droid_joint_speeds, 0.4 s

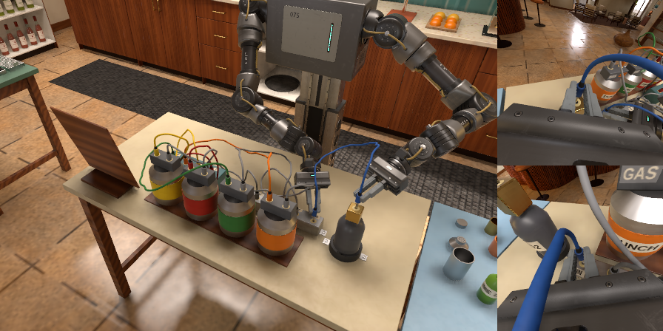R joints 42 -12 -88 65 14 -49 54, 554 236 95, 72 45 -53, 53 -85 0, 14. L joints 10 61 -19 110 -22 -9 62, 579 366 240, 81 -46 -36, -49 -87 0, 14. Torso joints 841. Base. Camera 1361 451 935, -67 -38 -63, -50 87 0

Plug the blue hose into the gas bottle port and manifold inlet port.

[0.00, -0.01, 0.00, -0.03, 0.00, 0.02, 0.00, 1.00, 0.00, -0.01, 0.00, -0.02, 0.00, 0.01, -0.01, 1.00, 0.000, 0.000, 0.000, 0.000]
